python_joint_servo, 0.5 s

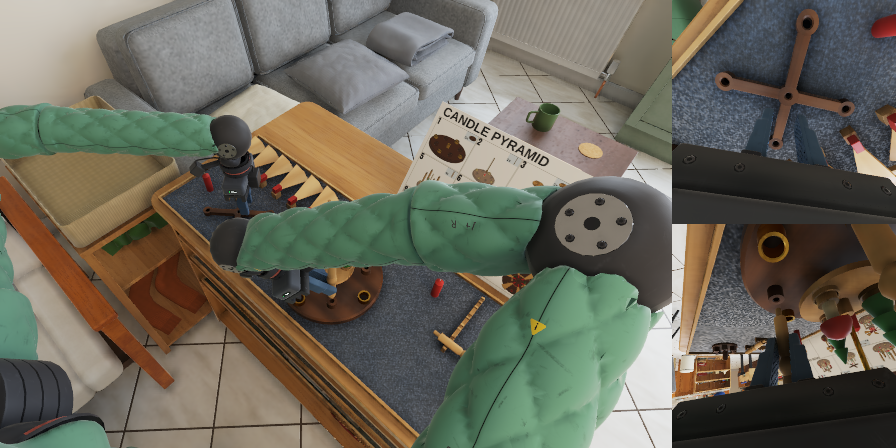R joints 124 1 -113 122 -87 97 -22, 546 91 870, 49 -51 -71, 72 69 0, 14. L joints 112 73 -112 123 94 -85 -5, 614 408 808, 0 0 -100, 81 59 0, 27. Torso joints 452. Camera 245 -160 1566, 48 38 -79, 63 -77 2
right.servo_j([2.163, 0.021, -1.973, 2.133, -1.527, 1.696, -0.380])
right.gripper.move(0.014)
left.servo_j([1.950, 1.283, -1.957, 2.152, 1.638, -1.492, -0.096])
left.gripper.move(0.027)
torso.move(0.452)

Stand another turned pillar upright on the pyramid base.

right.servo_j([2.157, 0.020, -1.977, 2.134, -1.533, 1.693, -0.375])
right.gripper.move(0.000)
left.servo_j([1.950, 1.284, -1.957, 2.153, 1.638, -1.492, -0.097])
